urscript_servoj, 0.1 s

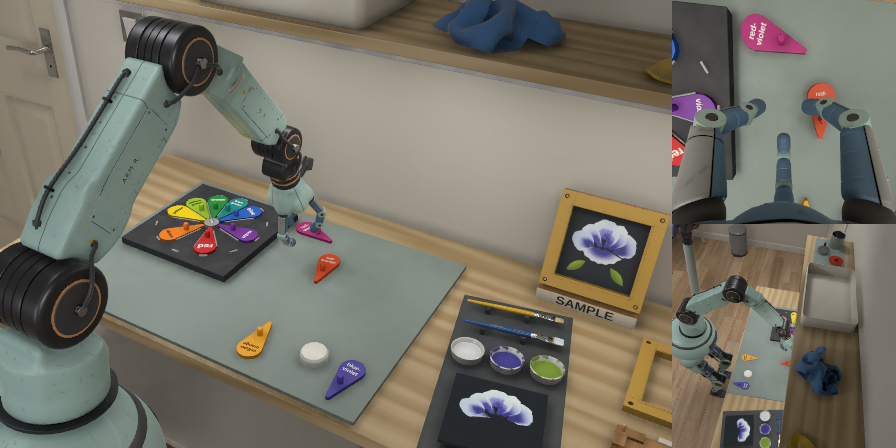R joints 0 37 96 3 23 112, 590 3 90, 30 2 -95, -39 -91 -14, 48, tips 0 -32 147, 28 16 147, -28 16 147. Torso joints 282. Base. Camera -472 -698 912, 73 42 -54, 50 -86 1
servoj([0.0030, 0.6422, 1.6691, 0.0459, 0.3991, 1.9564])
rq_move(169)
set_thumb([0.000, -0.032, 0.147])
set_index([0.028, 0.016, 0.147])
set_middle([-0.028, 0.016, 0.147])
set_torso([0.282])
set_base([0.000, 0.000, 0.0000])

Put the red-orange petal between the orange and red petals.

servoj([0.0830, 0.7285, 1.4896, 0.0729, 0.6946, 1.8491])
rq_move(168)
